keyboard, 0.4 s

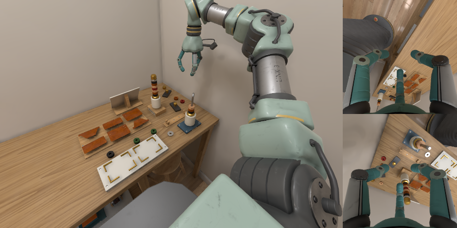R 93 262 616, 1 100 0, -78 0 -63, 55, tips 0 -35 146, 31 18 146, -31 18 147. L -378 254 -62, 0 100 0, -99 0 -15, 55, tips 0 36 146, 31 -18 146, -31 -17 146. Base. Head -39 42. Camera 556, 0 67 74, 100 0 0

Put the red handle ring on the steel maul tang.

R> a1 f8 w12 L> x1
